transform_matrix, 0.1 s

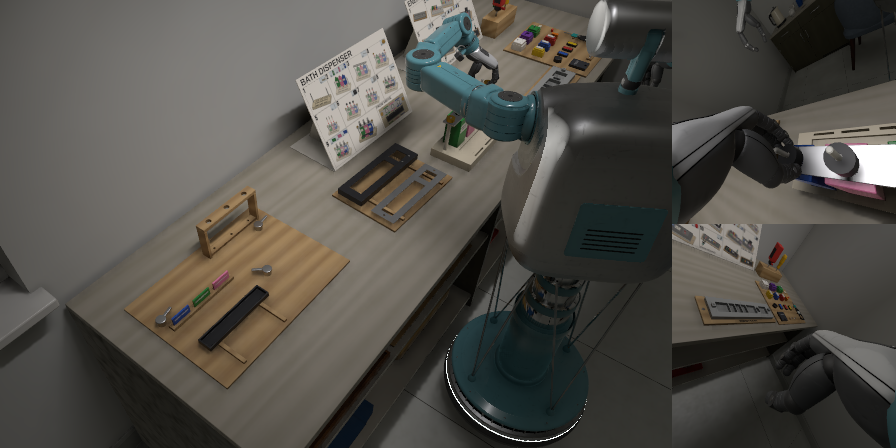R 519 -250 224, 0 0 -100, 100 -1 0, 35, tips 15 22 124, 24 72 125, 7 72 125. L 567 224 160, -1 0 -100, -14 99 0, 24, tips 15 -27 124, 24 -66 125, 5 -65 125. Base. Camera -1045 505 1139, 69 8 -72, 12 -99 1
right matrix: 0.010 1.000 0.001 0.519 1.000 -0.010 -0.001 -0.250 -0.001 0.001 -1.000 0.224; gripper: 0.035; thumb: 0.015 0.022 0.124; index: 0.024 0.072 0.125; middle: 0.007 0.072 0.125
left matrix: -0.990 -0.142 -0.005 0.567 -0.142 0.990 0.000 0.224 0.005 0.001 -1.000 0.160; gripper: 0.024; thumb: 0.015 -0.027 0.124; index: 0.024 -0.066 0.125; middle: 0.005 -0.065 0.125
base: 0.000 0.000 0.000

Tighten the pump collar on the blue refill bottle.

right matrix: 0.010 1.000 0.000 0.519 1.000 -0.010 0.000 -0.251 0.000 0.000 -1.000 0.224; index: 0.025 0.072 0.125
left matrix: -0.949 0.315 -0.005 0.568 0.315 0.949 0.003 0.223 0.005 0.001 -1.000 0.160; gripper: 0.009; thumb: 0.017 -0.053 0.115; index: 0.022 -0.053 0.120; middle: 0.005 -0.051 0.119
